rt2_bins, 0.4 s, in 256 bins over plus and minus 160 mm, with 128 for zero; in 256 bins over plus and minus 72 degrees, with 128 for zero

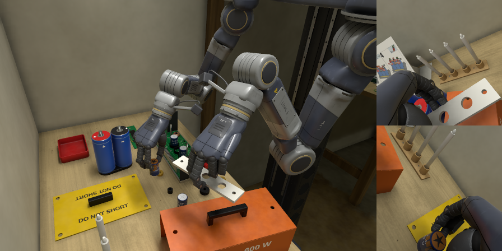R 462 -60 128, 0 -1 -100, 92 40 -1, 23, tips 15 28 124, 23 66 125, 6 65 125, -10 42 56, -22 42 51. L 432 162 241, 0 0 -100, -95 -31 0, 30, tips 15 -23 124, 24 -68 126, 7 -68 125, -10 -43 56, -22 -42 51. Base. Camera 678 498 611, -44 -74 -51, -87 49 3

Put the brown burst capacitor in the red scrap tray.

0 127 128 128 128 128 128 234 128 128 128 128 128 128 128 128 128 128 128 128 128 128 128 127 128 128 128 128 128 214 128 128 128 128 128 128 128 128 128 128 128 128 128 128 128 137 129 132
